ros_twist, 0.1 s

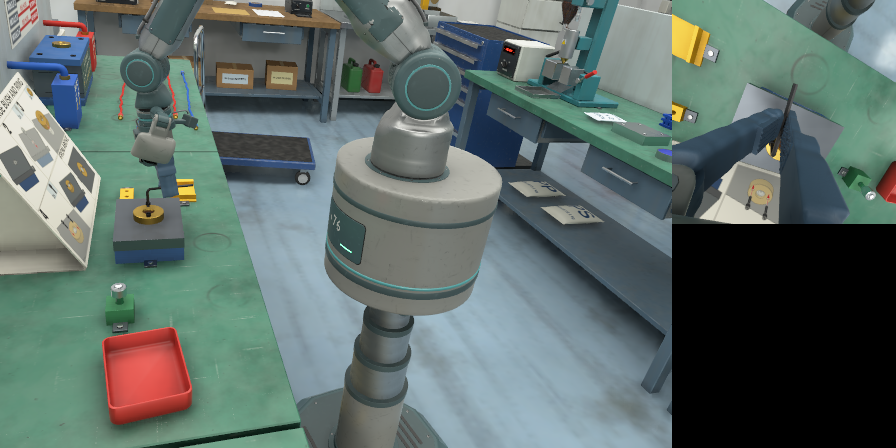R 462 -217 112, -14 6 -99, 2 100 6, 3. Camera 677 834 620, -45 -76 -47, -88 45 12

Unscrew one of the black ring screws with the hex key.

twist: {linear: {x: 0.018, y: -0.066, z: 0.000}, angular: {x: -0.01, y: -0.08, z: 1.71}}
gripper: {position: 0.000}
